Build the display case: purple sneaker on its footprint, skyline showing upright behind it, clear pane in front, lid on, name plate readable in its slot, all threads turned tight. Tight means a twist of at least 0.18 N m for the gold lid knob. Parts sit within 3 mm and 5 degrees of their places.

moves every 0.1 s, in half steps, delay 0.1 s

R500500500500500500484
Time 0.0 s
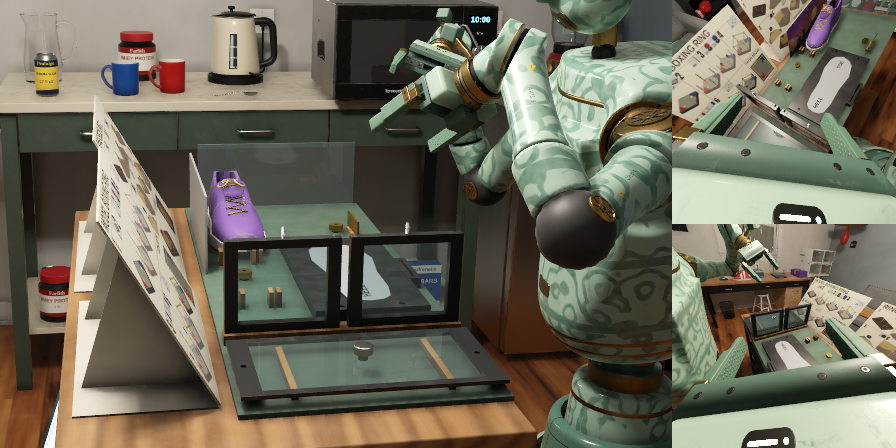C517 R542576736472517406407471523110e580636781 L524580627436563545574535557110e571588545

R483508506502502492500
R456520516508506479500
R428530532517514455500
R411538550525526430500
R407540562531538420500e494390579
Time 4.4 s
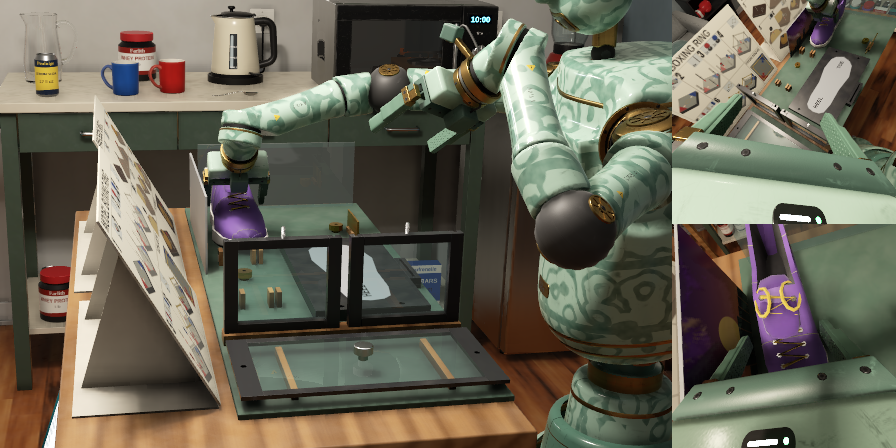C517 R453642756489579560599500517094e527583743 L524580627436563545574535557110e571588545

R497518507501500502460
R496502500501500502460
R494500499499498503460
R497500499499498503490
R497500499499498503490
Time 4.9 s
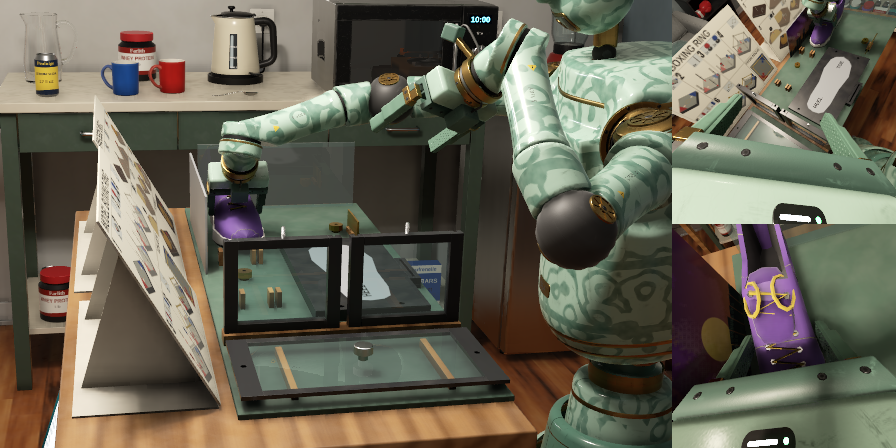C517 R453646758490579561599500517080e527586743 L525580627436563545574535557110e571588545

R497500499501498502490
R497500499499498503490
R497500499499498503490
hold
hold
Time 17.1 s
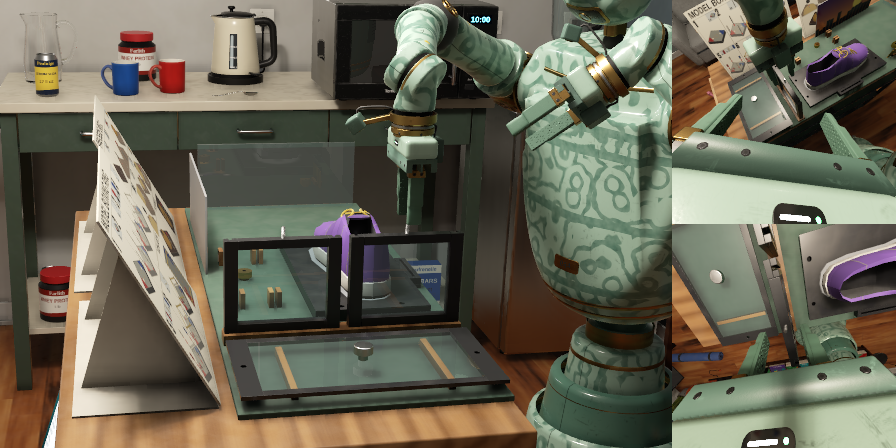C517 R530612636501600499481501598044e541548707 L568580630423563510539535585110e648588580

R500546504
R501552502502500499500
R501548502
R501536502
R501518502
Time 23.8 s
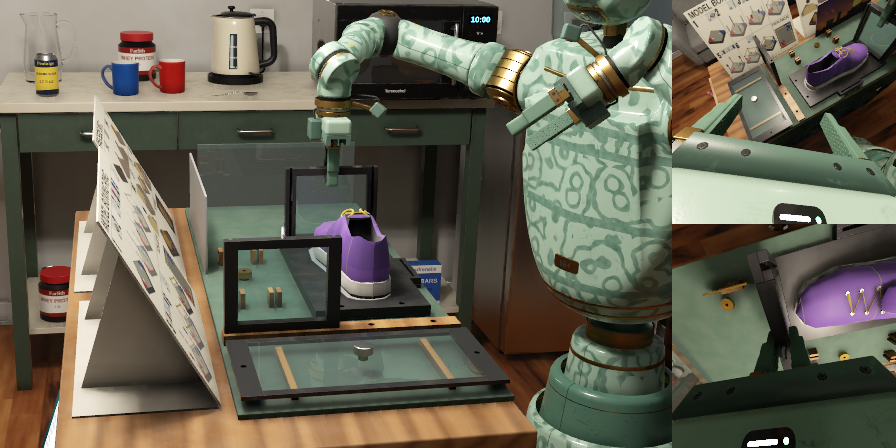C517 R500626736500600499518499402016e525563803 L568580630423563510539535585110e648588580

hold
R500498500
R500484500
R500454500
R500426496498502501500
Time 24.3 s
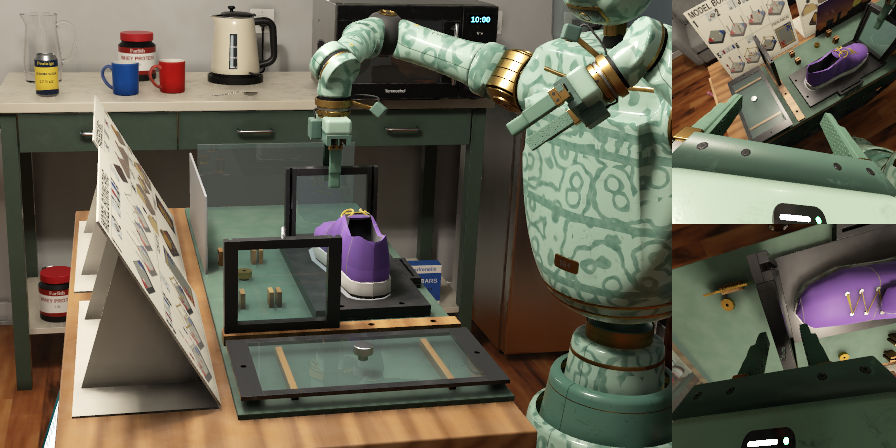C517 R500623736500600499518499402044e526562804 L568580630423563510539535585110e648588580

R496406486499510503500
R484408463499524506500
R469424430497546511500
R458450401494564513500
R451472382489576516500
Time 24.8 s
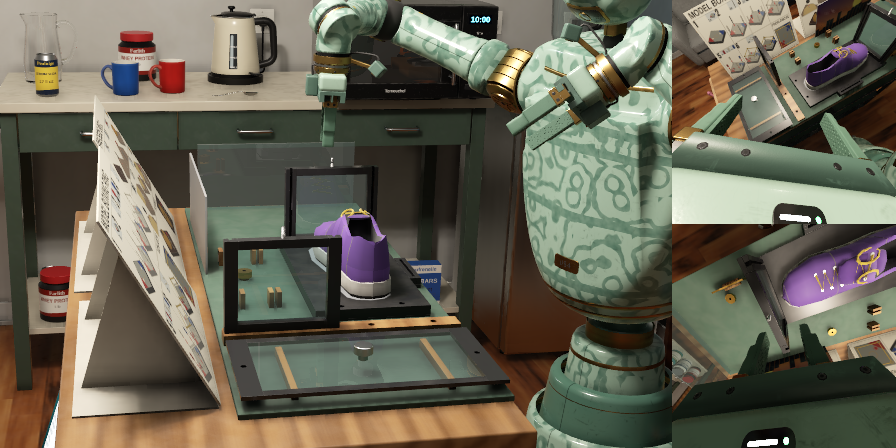C517 R496602725494600498494497400044e522551791 L568580630423563509539535585110e648588580

R448486374484584519500
R449494372479588520500
R454498371475590520500
R459500368470594521500
R466498368465596519500
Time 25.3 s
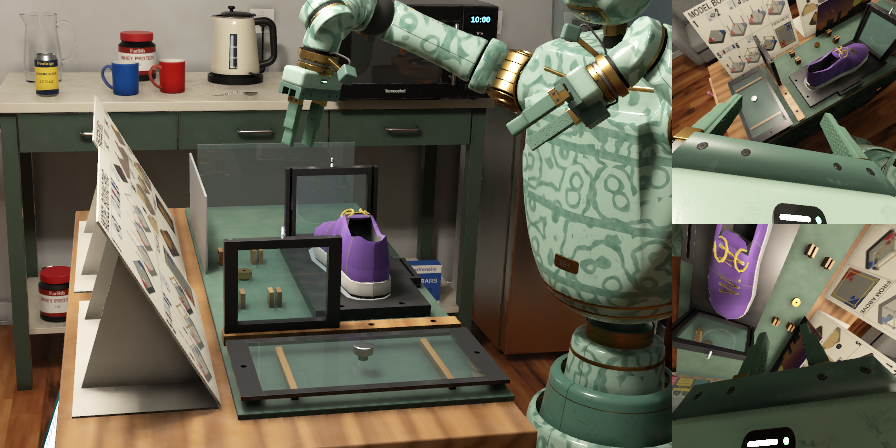C517 R483599692476597494427478435044e516550761 L568580630423563509539535585110e648588580

R474498370460596520500
R483498377456596520500
R491496383450594519500
R500496390447590516500
R511496392442588517500
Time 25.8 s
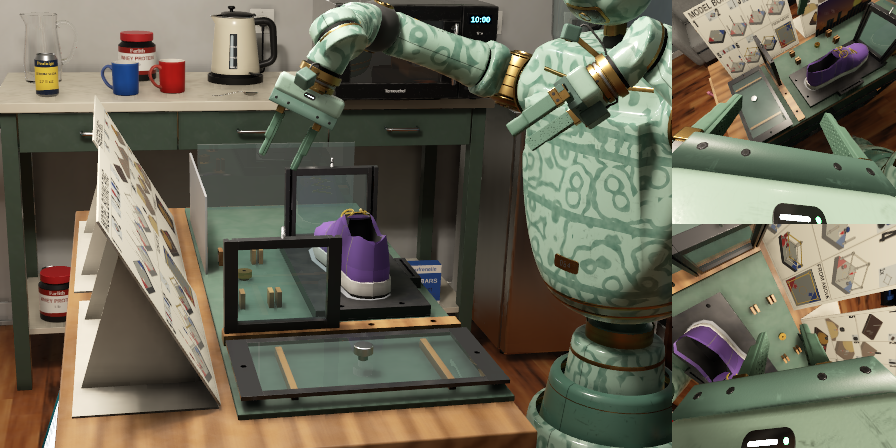C517 R478598663457590491410458515044e519553737 L568580630423563509539535585110e648588580

R519498397439586516500
R526500402436584514500
R527512410436578514500
R523536423440566513500e541532433
R515554441452548511500e534530448
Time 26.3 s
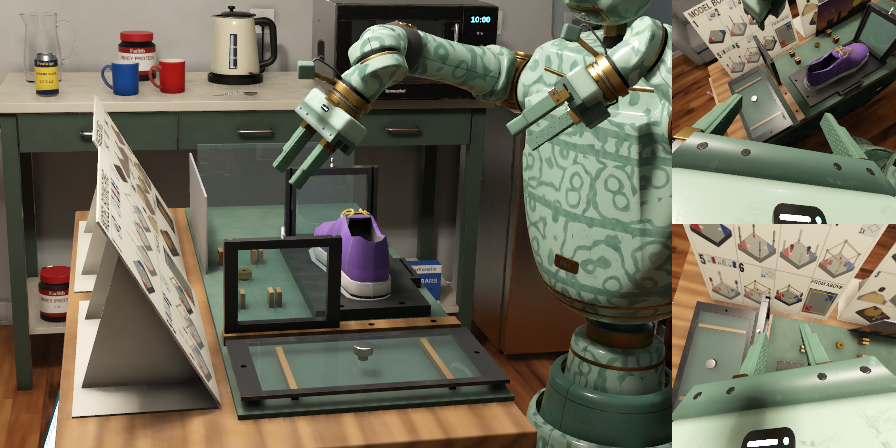C517 R483599637438578488458481589044e529560714 L568580630423563509539535585110e648588580

R505558466473528505500e522532470
R497546488488510503500e506522487
R495526496494502501500
R499510498
R500502500500500500500
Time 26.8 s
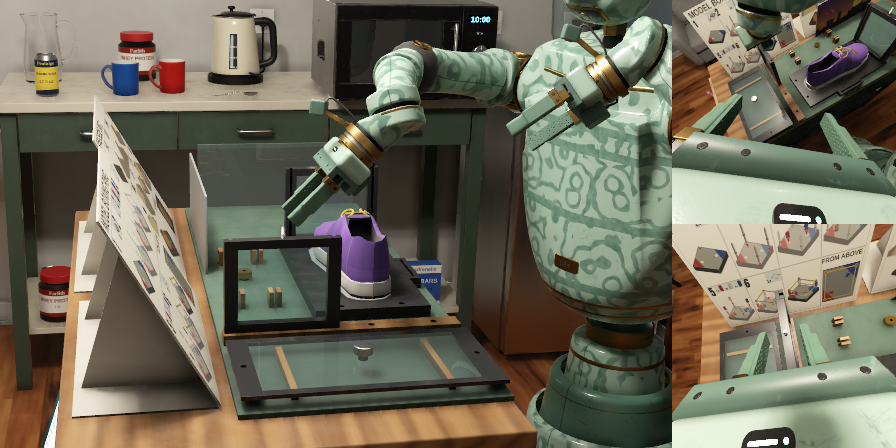C517 R484611628432572486482502598044e534567707 L568580630423563510539535585110e648588580

R501500502
hold
hold
hold
R490524499
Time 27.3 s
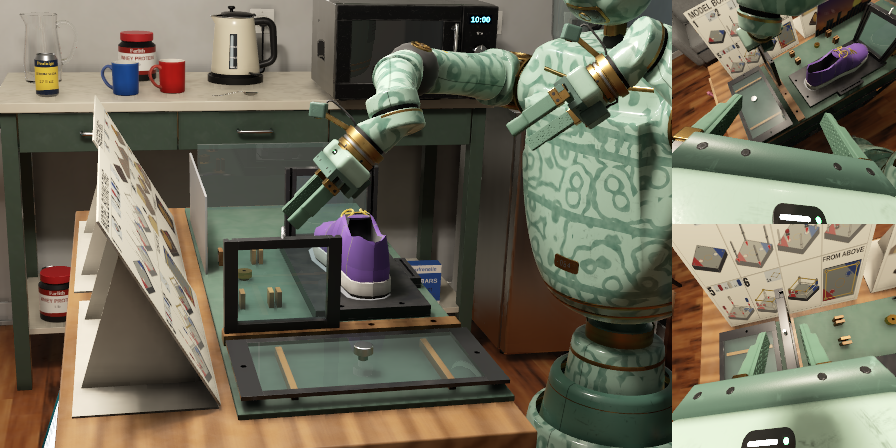C517 R484611628432572486482501598044e534567707 L568580630423563510539535585110e648588580

R480548498
R479558496
R482548497
R490526499
hold
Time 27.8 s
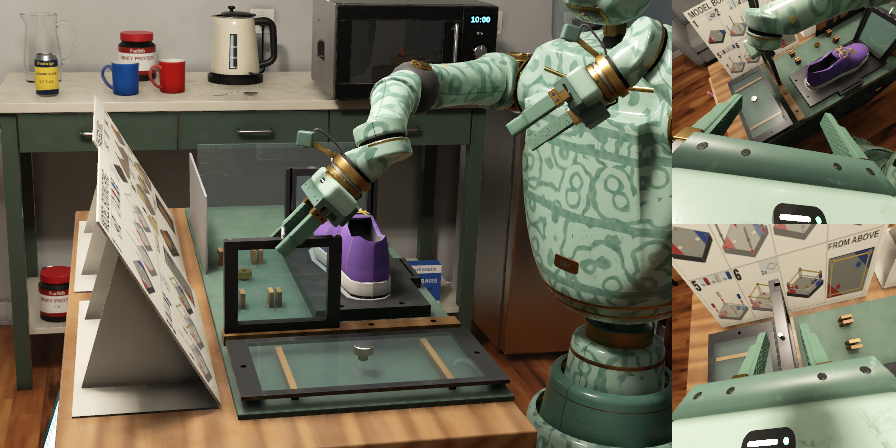C517 R479623627432572487482501598044e535575704 L568580630423563510539535585110e648588580

hold
R500498500500500500460
R500500500500500500460
R503500501500500500465
hold
hold
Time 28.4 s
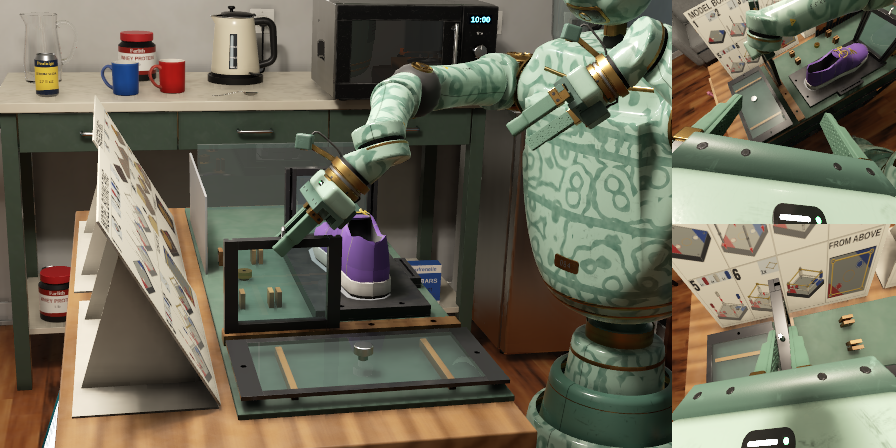C517 R479623627431572487482501598016e535575704 L568580630423563510539535585110e648588580

hold
R500474500
R504450502
R517440513
R535450526
R559466546
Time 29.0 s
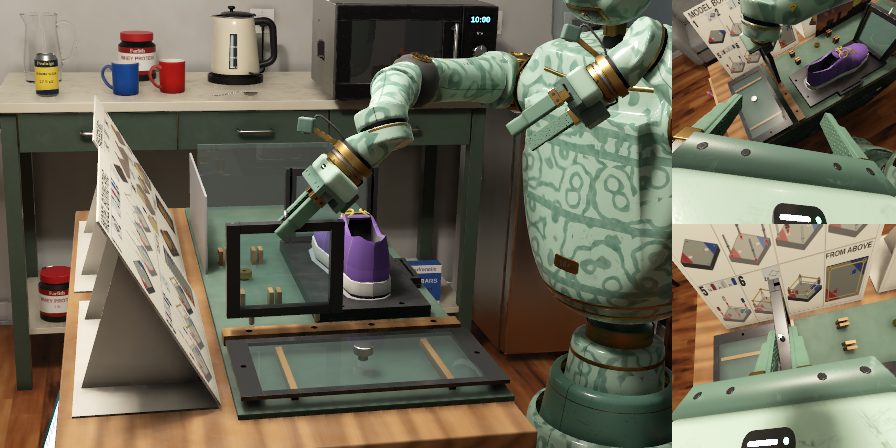C517 R481615628432572486482501598016e534570706 L568580630423563510539535585110e648588580

R584482563
R600490575
R603492575
R594498569e498450534 Le502500499
R579506559e502462522
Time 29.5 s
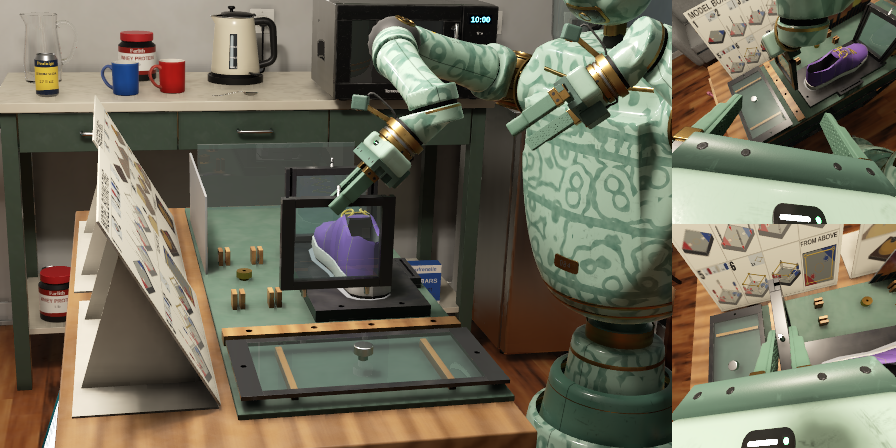C517 R502610644431571486481502598016e526556720 L568580630423563510539535585110e648588580

R553520540e501486509
R527530521e499504498
R511524507e498508497
R507510503e499506498
R504502502e500500500
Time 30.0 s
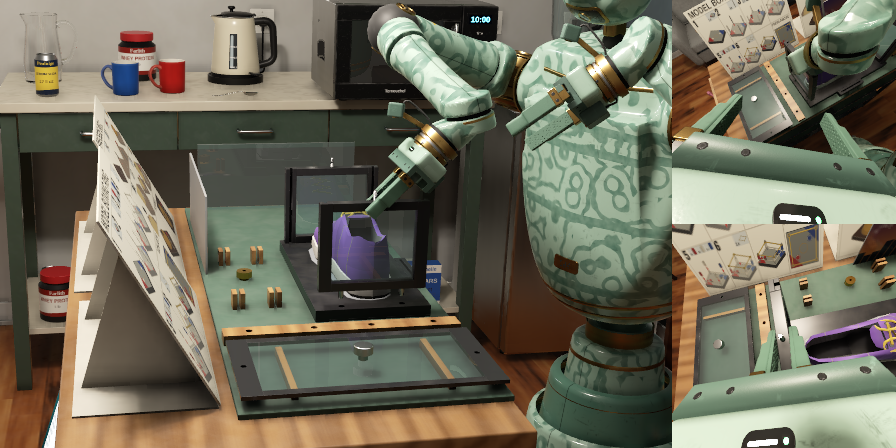C517 R514615652431571487482501598016e526553722 L568580630423563510539535585110e648588580

hold
R500498500
hold
hold
R501502502
R500508500
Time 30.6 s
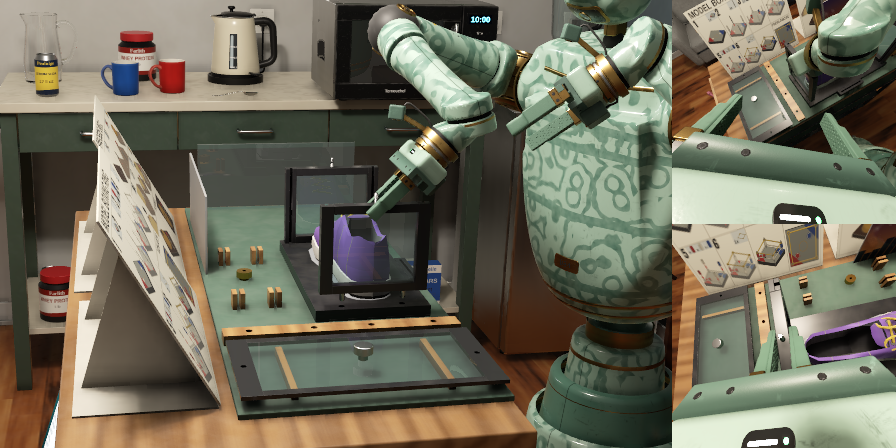C517 R514616653431571487482501598016e526553722 L568580630423563510539535585110e648588580

R500510500
R500508500
R503508501
R503510501
R503510501
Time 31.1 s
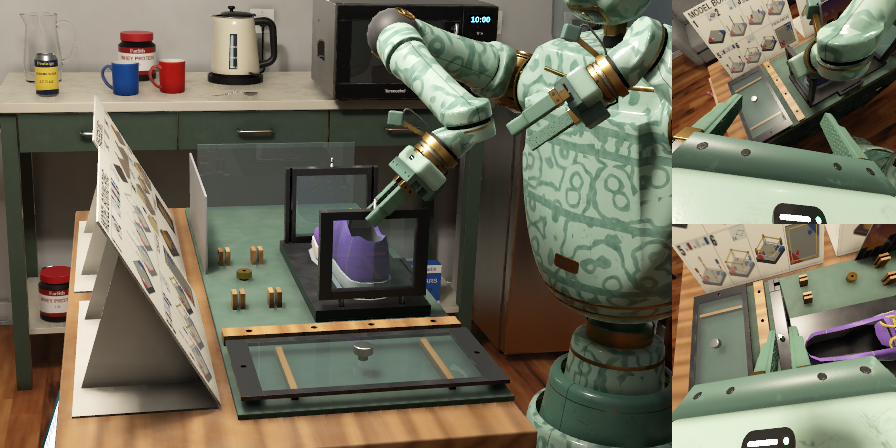C517 R514619652431571487482501598016e526555721 L568580630423563510539535585110e648588580

R500508500
R500508500
R501508502
R503508501
hold
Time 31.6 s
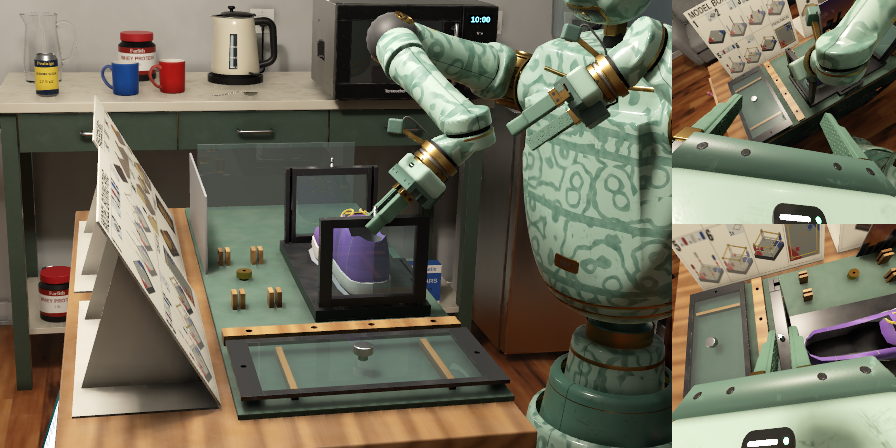C517 R514621652431571487482501598016e525556721 L568580630423563510539535585110e648588580

hold
R500502500
hold
R500498500
hold
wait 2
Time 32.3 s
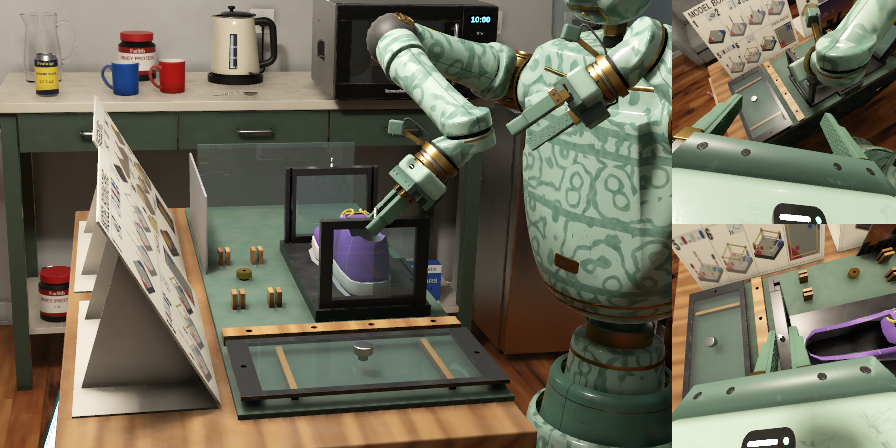C517 R514622652431571487482501598016e526556721 L568580630423563510539535585110e648588580

R501500502500500500528
hold
hold
hold
R502498499
R510478501
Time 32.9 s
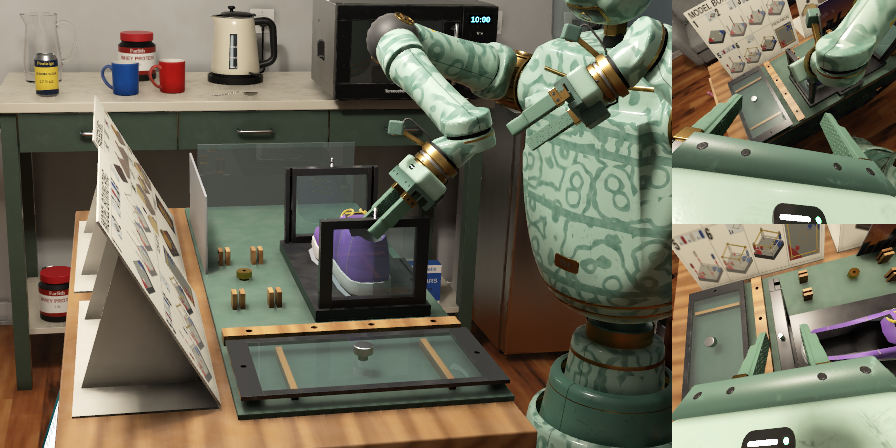C517 R514622652431571487482501598044e526556721 L568580630423563510539535585110e648588580

R521450504
R526422512499502498500
R527404521499504498470
R524420539498508497500
R521454560499514494500
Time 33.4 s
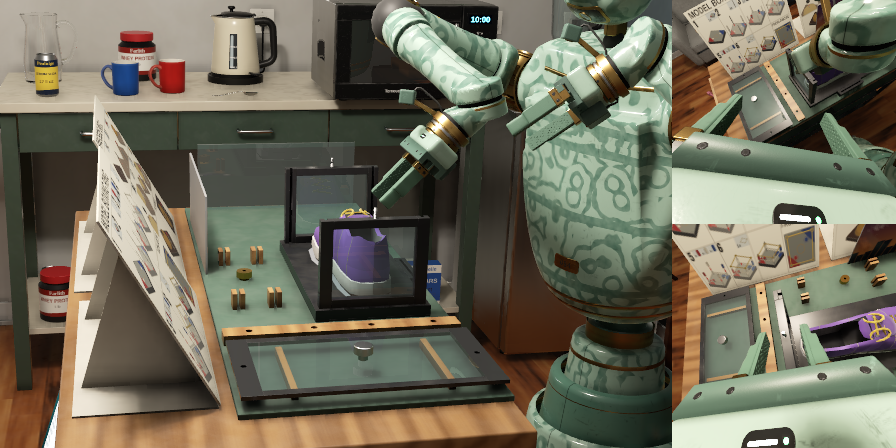C517 R519607655432572487483501599032e528547724 L568580630423563510539535585110e648588580

R518494590500522493500
R518520616501528490500
R519534634501532490500
R521538640501534490500
R519542627502534492500
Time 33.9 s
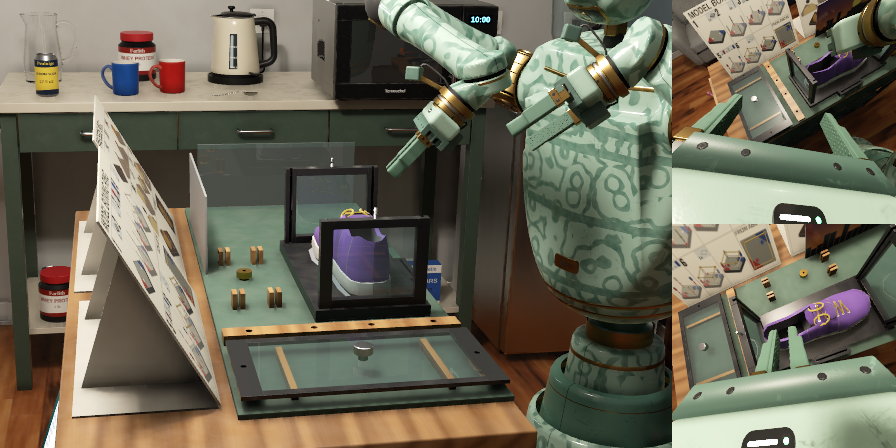C517 R525605679435576499502503600014e524542738 L568580630423563510539535585110e648588580

R516546605503528493500
R508570577502522496500
R501600551502514496500
R498622527501508497500
R497628511
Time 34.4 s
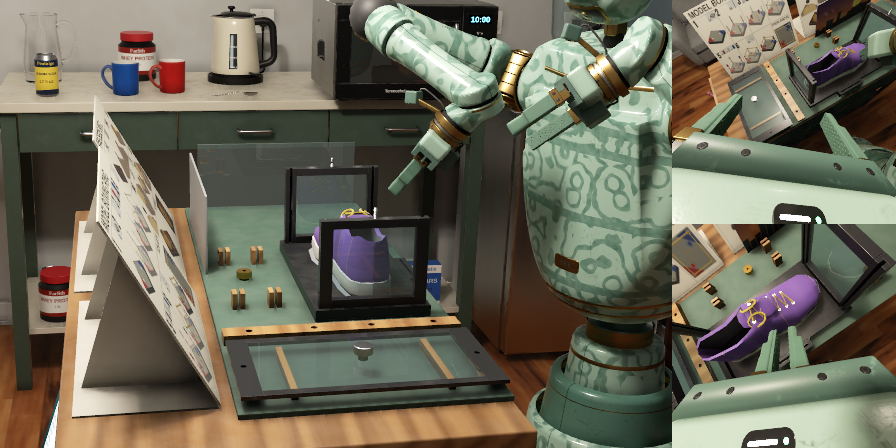C517 R527625704441579514525502597014e516556745 L568580630423563510539535585110e648588580

R499608503
R503578501
R503546501
R500522500500500500500
R500508500
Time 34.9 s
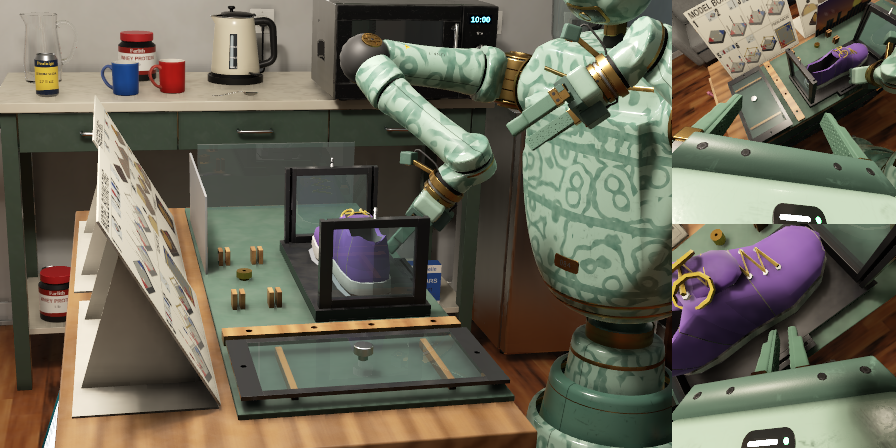C517 R526647705440579515526502597014e514568740 L568580630423563510539535585110e648588580

hold
hold
R496504500
R490510499
R488510496
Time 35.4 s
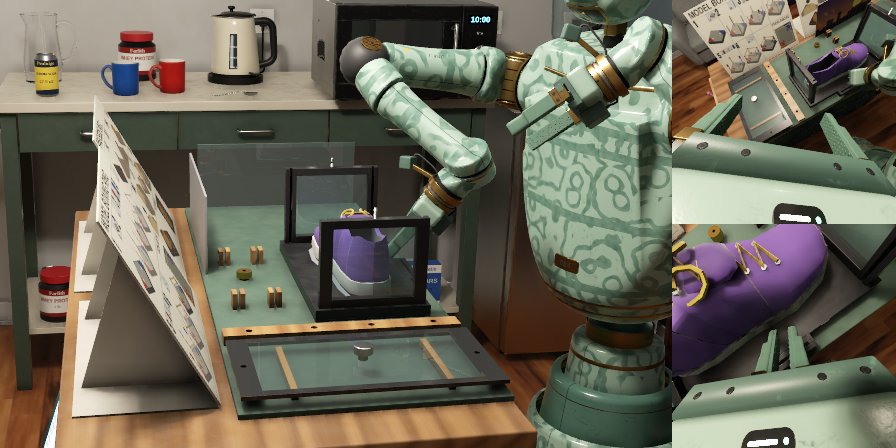C517 R526649704441579515526501597014e514570740 L568580630423563510539535585110e648588580

R491506494
R494502494
R493500497
R493498497
R496498498
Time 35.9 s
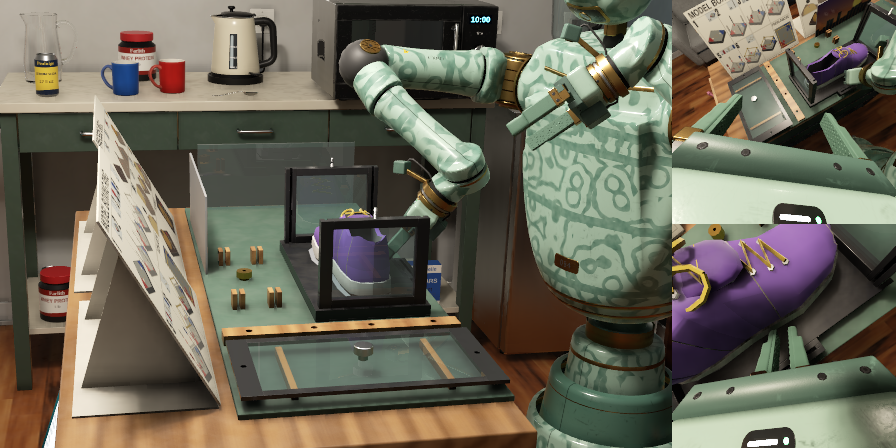C517 R523650703441579515526501597014e514571740 L568580630423563510539535585110e648588580

hold
hold
R496500498
R495500496
R495500496
R496500498
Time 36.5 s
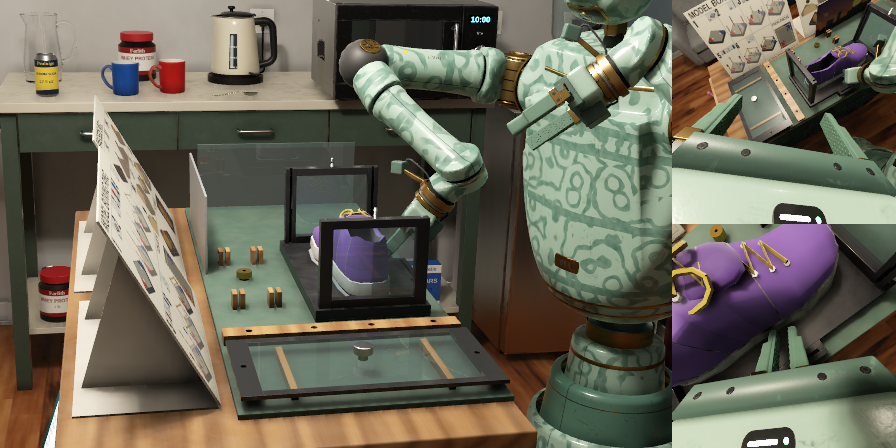C517 R522650702441579515526501597013e514570740 L568580630423563510539535585110e648588580

hold
hold
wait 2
R502496499
R522478501
R543456504
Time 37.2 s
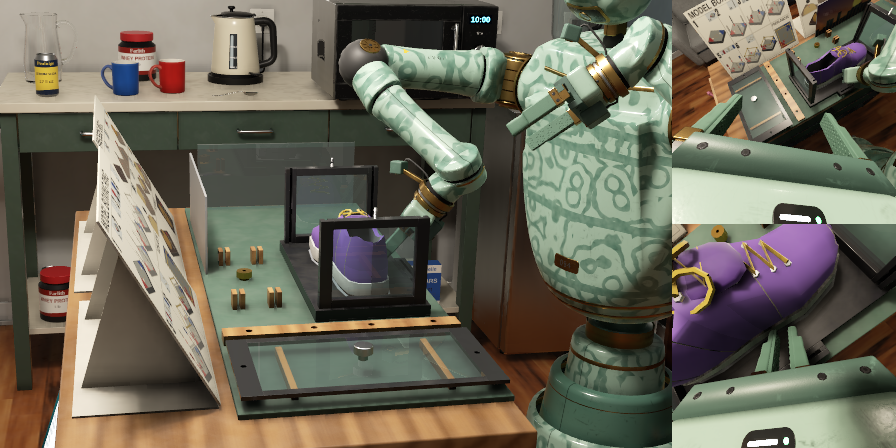C517 R522649702441579515526501597014e514570740 L568580630423563510539535585110e648588580

R546434507
R534418505
R511396503
R494378501
R486370499
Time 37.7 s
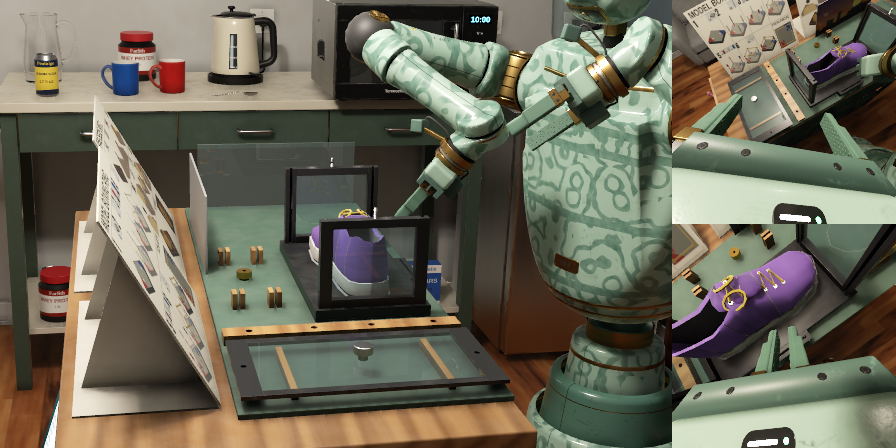C517 R530628703441579514525502597014e516558740 L568580630423563510539535585110e648588580

R486372499
R491396501
R496424500
R497458499
R498484501
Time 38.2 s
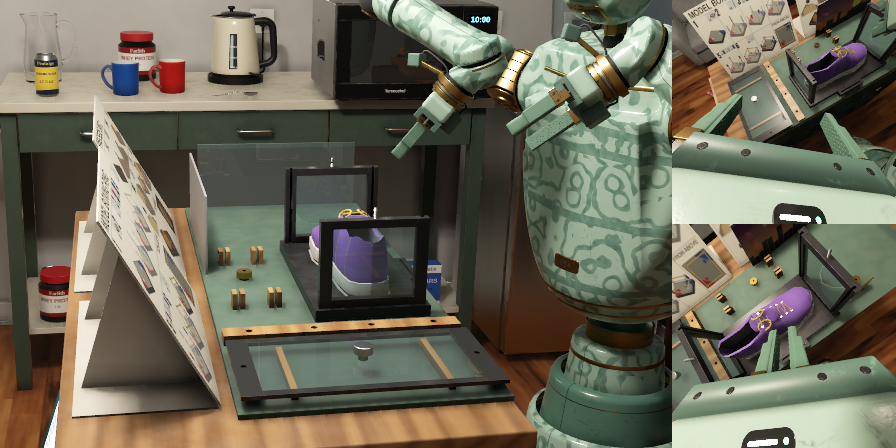C517 R528602703441580514525502597014e522540752 L568580630423563510539535585110e648588580

hold
hold
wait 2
B501498497
B505493487
B511486473
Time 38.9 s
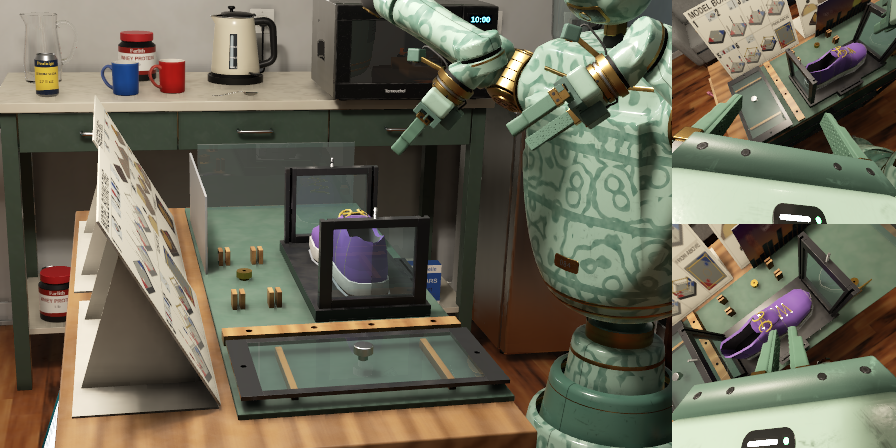C517 R528601703441579515526501597014e522539753 L568580630423563510539535585110e647588581

B516479460
B519473450
B521468443
B522467441
B522468442
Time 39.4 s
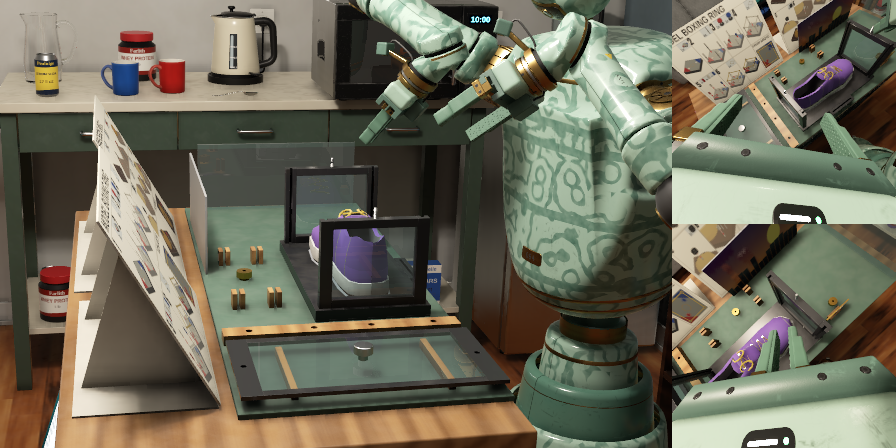C517 R513601726444579523540501592014e515539777 L542580648425563521552535578110e613588587

B521470445
B518474453
B513481465
B508489479
hold
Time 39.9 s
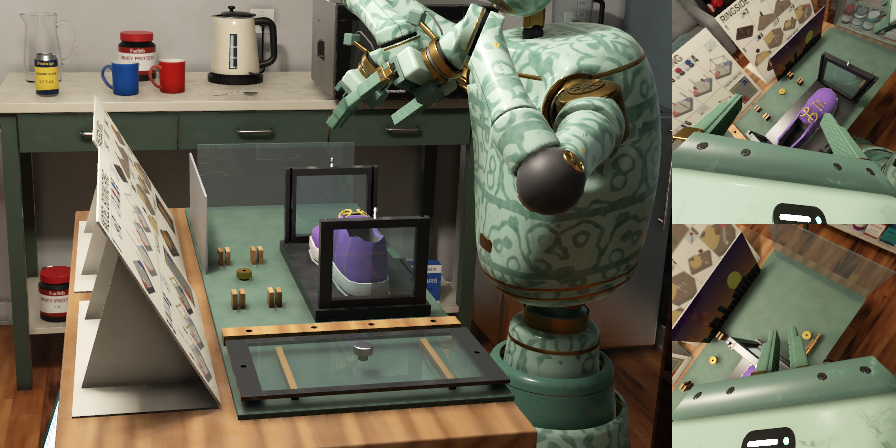C517 R500601757449580533556502583014e512539806 L514580676431563534565535567110e573588602

hold
hold
hold
hold
hold
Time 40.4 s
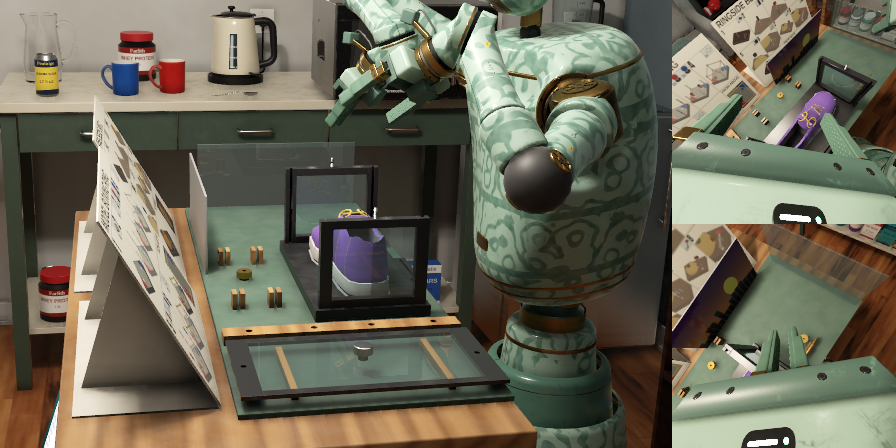C517 R500601759449579534557501582014e512539808 L513580677431563536566535566110e570588603

hold
R471504495500488493518
R442510489500472481500
R422512484499448468500
R417508480499426461500
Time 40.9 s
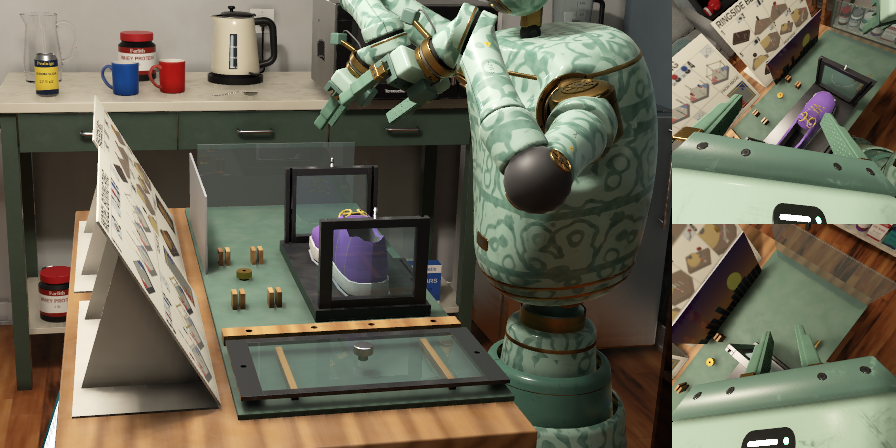C517 R494602758452583529549498587032e511541811 L513580677431563536566535566110e570588603

R417506480495412461500
R421504478491408466500
R421502478486406473500
R421500478481404481500
R422500480475404490500
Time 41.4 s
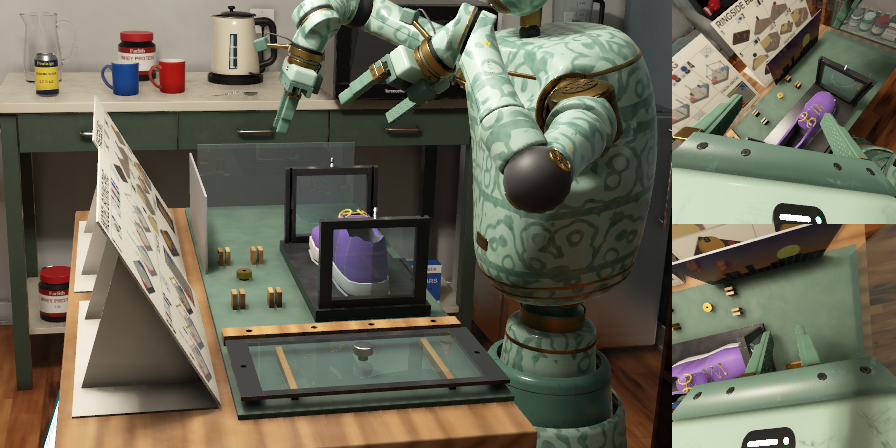C517 R473604752473596495474498597032e510552823 L513580677431563535566535566110e570588603

R422498480470404497500
R421496478467406504500
R421496478464408510500
R425498478459416518500
R429502480457422522500
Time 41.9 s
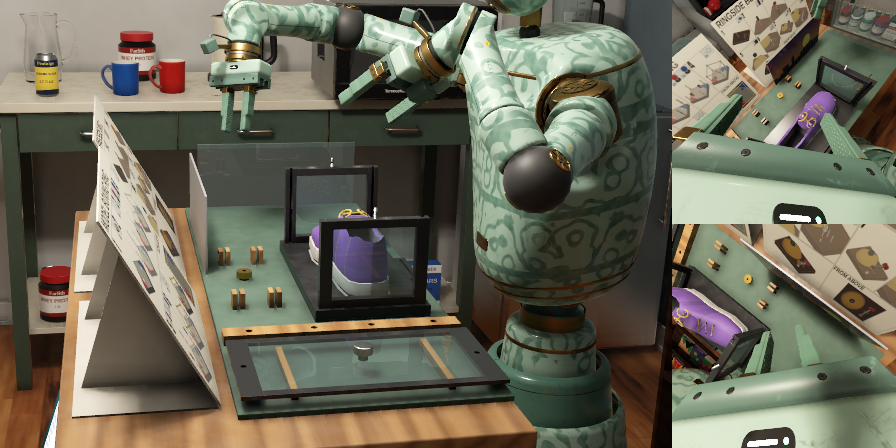C517 R450603746500588453407517533032e504566817 L512580677431563535566535566110e570588603

R440518483460436522500
R451538481466448521500
R465550482474464516500
R483552484485480509500
R494542490494492506500
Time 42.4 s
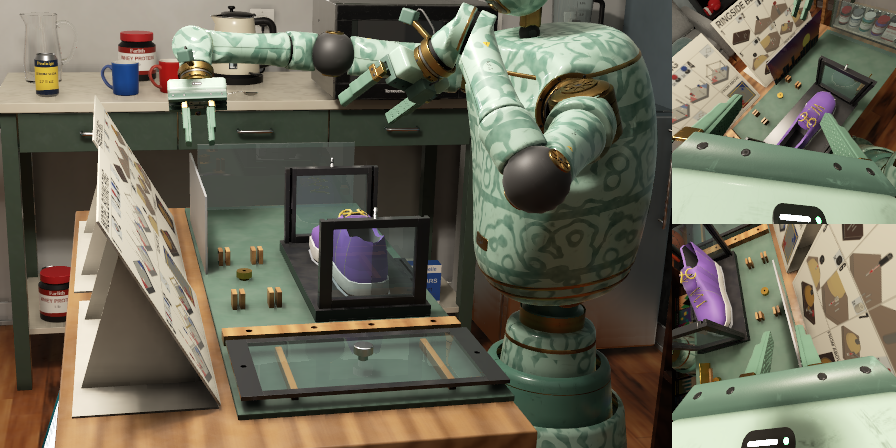C517 R437610742514572432401504484032e499575799 L512580677431563535566535566110e570588603

R498524497498498504500
hold
R502502499
hold
hold
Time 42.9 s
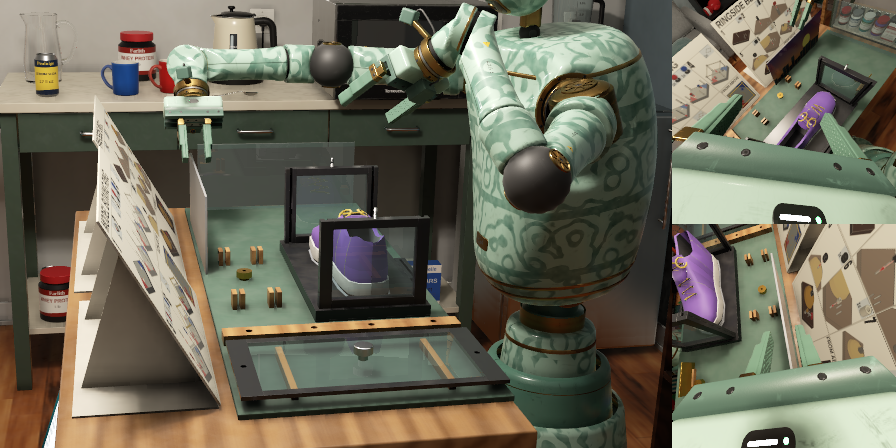C517 R437616740515570430402501480032e499579796 L512580677431563536566535566110e570588603

hold
R504522491
R506544482
R506552480
R506542482
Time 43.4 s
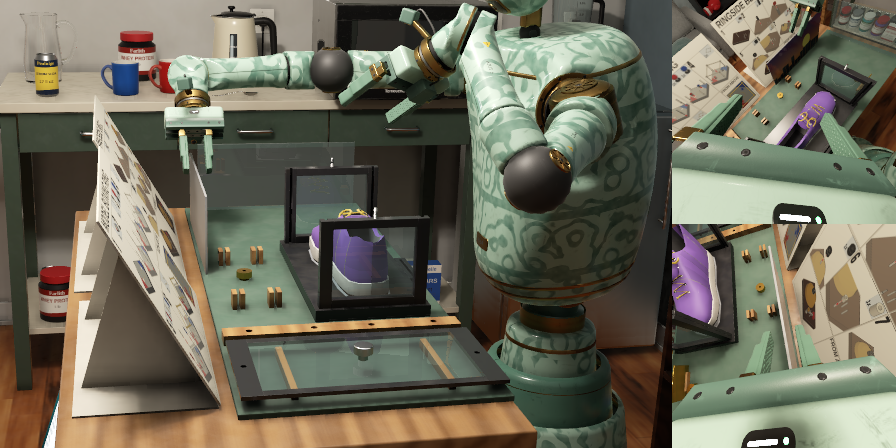C517 R437622738515570430402501481032e499582796 L512580677431563536566535566110e570588603

R504526488
hold
hold
R501498502500500500468
hold
